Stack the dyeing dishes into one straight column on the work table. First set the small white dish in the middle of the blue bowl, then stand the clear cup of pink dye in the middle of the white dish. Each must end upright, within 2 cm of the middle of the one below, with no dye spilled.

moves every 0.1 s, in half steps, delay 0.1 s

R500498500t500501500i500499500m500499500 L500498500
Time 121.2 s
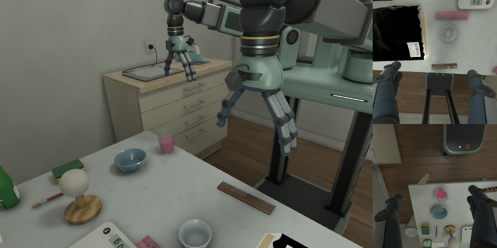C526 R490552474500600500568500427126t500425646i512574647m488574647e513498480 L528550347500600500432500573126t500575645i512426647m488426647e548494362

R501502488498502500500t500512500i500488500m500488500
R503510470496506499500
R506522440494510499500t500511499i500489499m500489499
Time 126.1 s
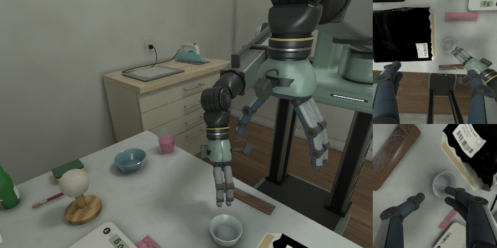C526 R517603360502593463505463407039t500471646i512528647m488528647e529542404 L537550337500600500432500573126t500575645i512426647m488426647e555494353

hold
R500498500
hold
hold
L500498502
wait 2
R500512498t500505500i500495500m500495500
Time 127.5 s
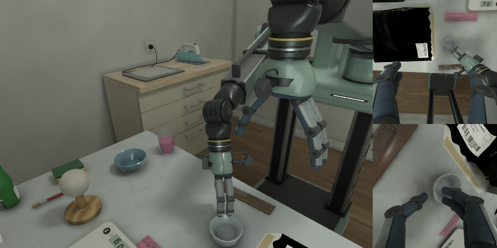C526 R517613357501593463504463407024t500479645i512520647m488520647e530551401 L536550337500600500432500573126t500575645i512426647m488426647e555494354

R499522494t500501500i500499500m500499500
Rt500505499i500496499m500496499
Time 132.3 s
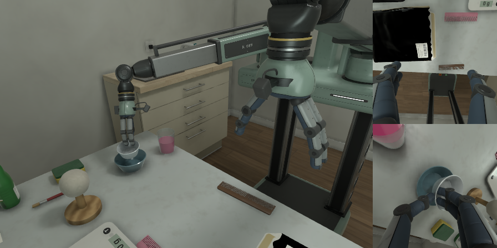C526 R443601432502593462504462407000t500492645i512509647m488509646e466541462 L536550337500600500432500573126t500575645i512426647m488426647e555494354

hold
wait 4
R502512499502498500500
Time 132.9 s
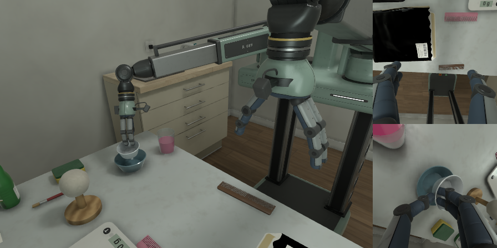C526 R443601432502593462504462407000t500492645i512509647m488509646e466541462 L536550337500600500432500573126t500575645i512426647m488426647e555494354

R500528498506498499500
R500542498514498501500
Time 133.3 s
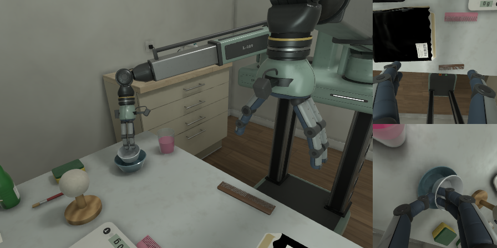C526 R443607432502595468505468405000t500492645i512509647m488509646e465545459 L536550337500600500432500573126t500575645i512426647m488426647e555494354

R501532496536500502500
R501524496540500503500
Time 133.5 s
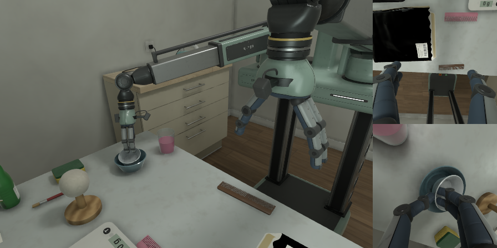C526 R443610432502597477505477403000t500492645i512509647m488509646e465546455 L536550337500600500432500573126t500575645i512426647m488426647e555494354

R501518496540500503500
R501514496538500503500
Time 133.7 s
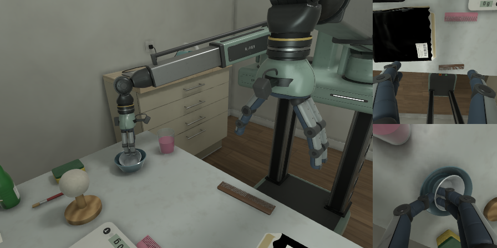C526 R443612432501599488505488401000t500491645i512509646m488509646e465547449 L536550337500600500432500573126t500575645i512426647m488426647e555494354

R501512494536500502500t500509496i500491496m500493497
R501508496526500502500t500503498i500497499m500498499
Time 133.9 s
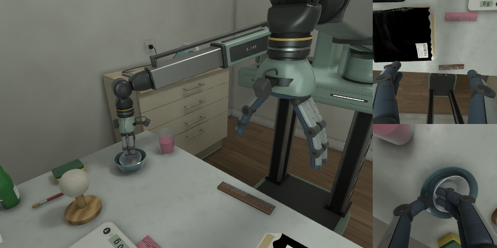C526 R443613432500600499505499400001t500491645i512509646m488508646e465547443 L536550337500600500432500573126t500575645i512426647m488426647e555494354

Rt500500499i500502500m500502500
R502502500506500499500t500498499i500504500m500504500
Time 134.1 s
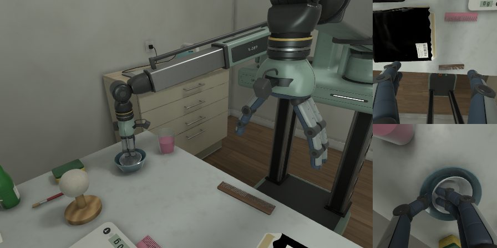C526 R443614431499600504505504400003t500489646i512509646m488509646e465548440 L536550337500600500432500573126t500575645i512426647m488426647e555494354

R502500500t500497499i500506500m500505500
Rt500497500
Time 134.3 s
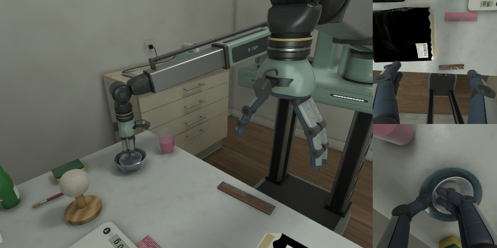C526 R443614431500600505505505400006t500489645i512512646m488511646e465548439 L536550337500600500432500573126t500575645i512426647m488426647e555494354

R500498500
Rt500498501i500501501
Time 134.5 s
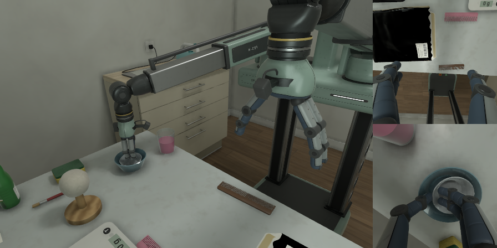C526 R443614431500600505506505400009t500488645i512514646m488513646e465548439 L536550337500600500432500573126t500575645i512426647m488426647e555494354

Rt500497501
R500496500
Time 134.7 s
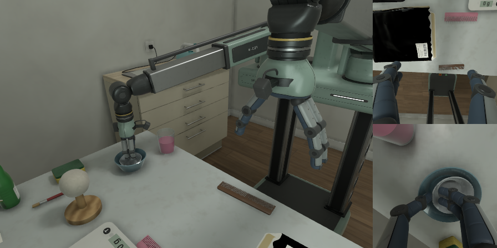C526 R443614431500600505506505400010t500487645i512515647m488513646e465548439 L536550337500600500432500573126t500575645i512426647m488426647e555494354

R500496498
R501496496
R501496496t500499500
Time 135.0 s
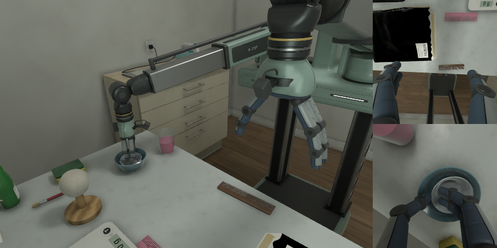C526 R443614431500600505505505400012t500485645i512515647m488513646e465548439 L536550337500600500432500573126t500575645i512426647m488426647e555494354

hold
R500496498
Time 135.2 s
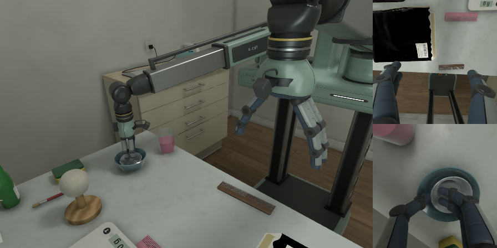C526 R443614431500600505506505400013t500484646i512515647m488513646e465548439 L536550337500600500432500573126t500575645i512426647m488426647e555494354

Rt500501499
hold
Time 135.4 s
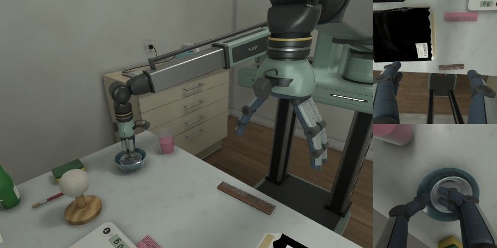C526 R443613431500600505506505400013t500484645i512515647m488513646e465548439 L536550337500600500432500573126t500575645i512426647m488426647e555494354

Rt500502499
hold
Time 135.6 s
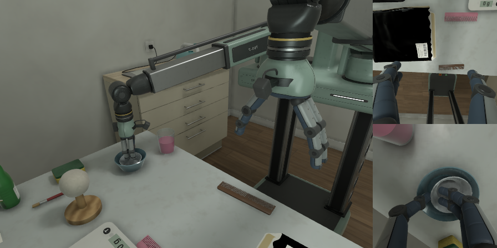C526 R443613431500600505506505400012t500485645i512515647m488513646e465548439 L536550337500600500432500573126t500575645i512426647m488426647e555494354

R501492502
R503482507
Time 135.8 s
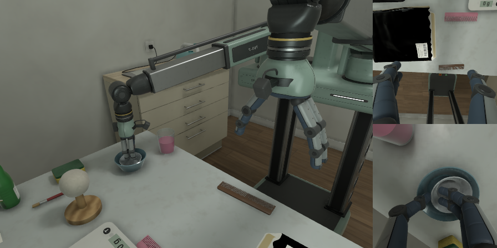C526 R443613431500600505506505400012t500485645i512515647m488513646e465548439 L536550337500600500432500573126t500575645i512426647m488426647e555494354

R506466512498500501500t500487501i500512500m500513501
R508450518497500503500t500470500i500524500m500525501
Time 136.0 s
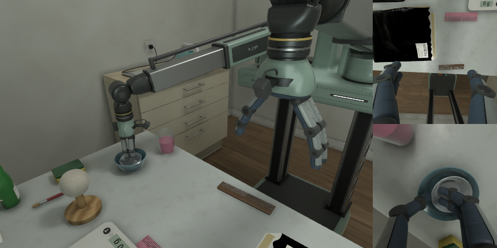C526 R443612431500600505506505400012t500485645i512515647m488514646e466546439 L536550337500600500432500573126t500575645i512426647m488426647e555494354

R517436524497500503500t500463500i500533500m500535501
R526430531497500503500t500466498i500527499
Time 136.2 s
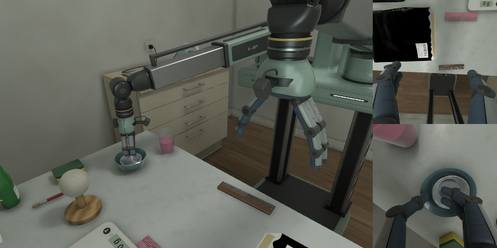C526 R444608432499600504505504400044t500468646i512529647m488529647e467542442 L536550337500600500432500573126t500575645i512426647m488426647e555494354

R539430534497500503500t500485499m500516499
R553438537497500503500t500497500i500507499
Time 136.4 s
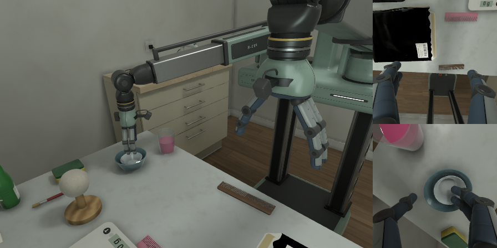C526 R446602435498600503505504400083t500447645i512547647m488547648e471537444 L536550337500600500432500573126t500575645i512426647m488426647e555494354

R567448538497500503500
R577460539497500503500
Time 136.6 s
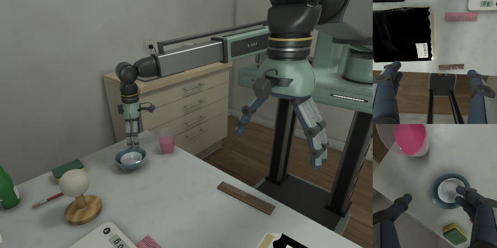C526 R450598438497600503505503400087t500447645i512550646m488550647e476533448 L536550337500600500432500573126t500575645i512426647m488426647e555494354

R586470537497500505500
R588480535
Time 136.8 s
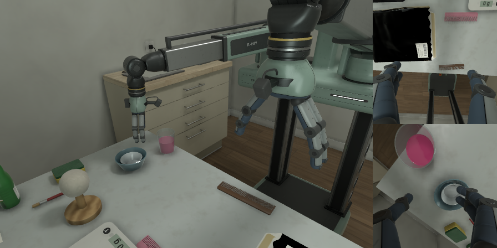C526 R456594441495600502505502400086t500448645i512551646m488550647e484531452 L536550337500600500432500573126t500575645i512426647m488426647e555494354

R585488530497502503500
R576492526497502503500
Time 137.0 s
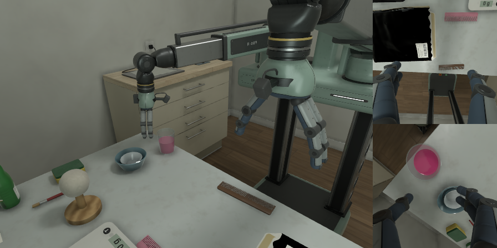C526 R463593444494600501505501400086t500448645i512551646m488550647e491530455 L536550337500600500432500573126t500575645i512426647m488426647e555494354

R561494520
R546496515
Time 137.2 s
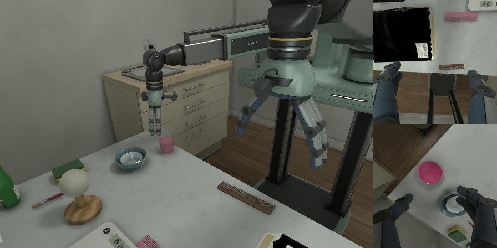C526 R469592446493600500505500400086t500448645i512551646m488550647e498530457 L536550337500600500432500573126t500575645i512426647m488426647e555494354

R530496511
R521498507
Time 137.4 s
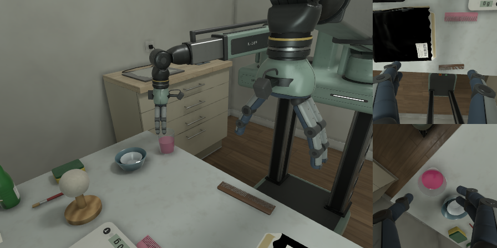C526 R473592447492600500505500400086t500448645i512551646m488550647e501529459 L536550337500600500432500573126t500575645i512426647m488426647e555494354

hold
hold
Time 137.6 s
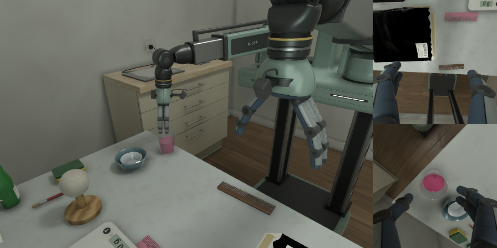C526 R474592448493600500505500400086t500448645i512551646m488550647e502529459 L536550337500600500432500573126t500575645i512426647m488426647e555494354

hold
R502498500
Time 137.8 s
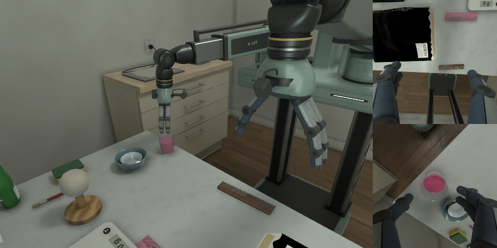C526 R475592448493600500505500400086t500448645i512551646m488550647e502529459 L536550337500600500432500573126t500575645i512426647m488426647e555494354

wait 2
R500512500
R500526500
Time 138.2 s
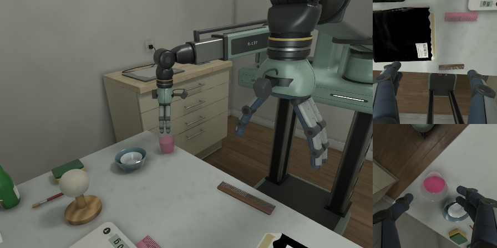C526 R475592448493600500505500400086t500448645i512551646m488550647e502530459 L536550337500600500432500573126t500575645i512426647m488426647e555494354

R500546500500498500500
R500556500t500508500i500495500m500495500
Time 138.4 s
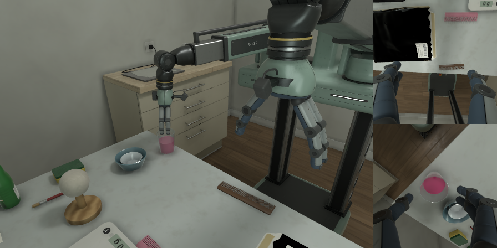C526 R475596448493600500505500400086t500448645i512551646m488550647e502532459 L536550337500600500432500573126t500575645i512426647m488426647e555494354

R500556500
R500548500i500495500m500495500
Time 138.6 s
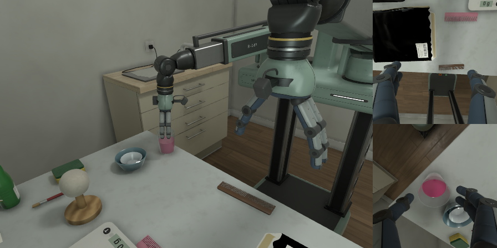C526 R475601448493600500505500400077t500453645i512547646m488547647e502536459 L536550337500600500432500573126t500575645i512426647m488426647e555494354

R500534500t500502500i500495500m500496500
R500522500m500497500
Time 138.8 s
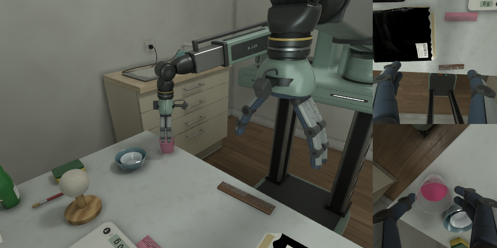C526 R475604448493600500505500400073t500455645i512545646m488545647e502539459 L536550337500600500432500573126t500575645i512426647m488426647e555494354

hold
Ri500498500m500497500
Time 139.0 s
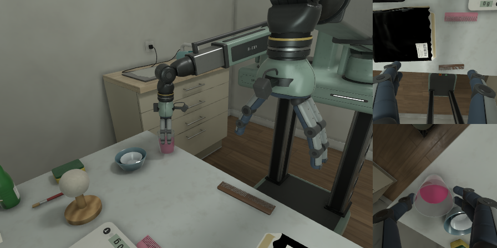C526 R475606448493600500505500400072t500455645i512543646m488544647e502540459 L536550337500600500432500573126t500575645i512426647m488426647e555494354

Rt500501500i500499500m500499500
Rt500505500i500495500m500495500
Ri500495500m500495500
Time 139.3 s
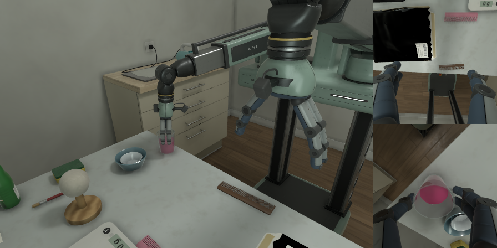C526 R475606448493600500505500400070t500455645i512542646m488543647e502540459 L536550337500600500432500573126t500575645i512426647m488426647e555494354

Rt500501500i500495500m500495500
Rt500499500i500495500m500499500
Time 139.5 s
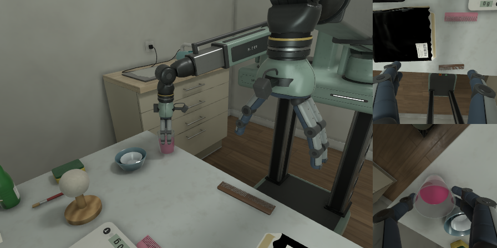C526 R475606448493600500505500400065t500458645i512539646m488540647e502540459 L536550337500600500432500573126t500575645i512426647m488426647e555494354

Rt500501500i500499500
Rt500508500i500497500m500496500
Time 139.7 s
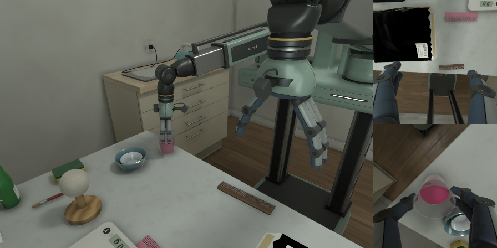C526 R475606448493600500505500400065t500457645i512538647m488539647e502540459 L536550337500600500432500573126t500575645i512426647m488426647e555494354

Rt500513499i500493499m500492499
Rt500515498i500491499m500489499
